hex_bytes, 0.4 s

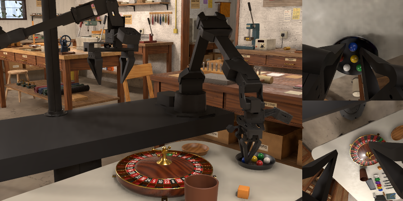R -109 158 970, -3 100 -4, 82 5 57, 66. L 266 374 947, 0 100 -1, 3 1 100, 30. Camera 1198, 0 22 98, 100 0 0

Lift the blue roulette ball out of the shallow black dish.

8008008008008008000007FF7FD83B8008008008BA
